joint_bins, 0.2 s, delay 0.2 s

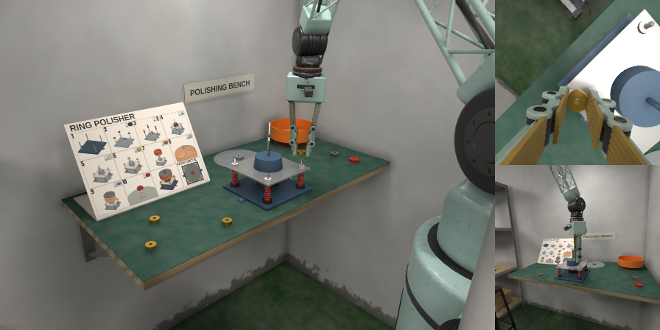R joints 28 45 104 2 32 -157, 711 -355 159, -1 2 -100, 79 61 1, 27. Torso joints 227. Base. Camera -85 608 625, 68 -62 -39, -67 -74 1

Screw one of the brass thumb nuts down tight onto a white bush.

128 128 127 129 129 126 23 128 128 128 128
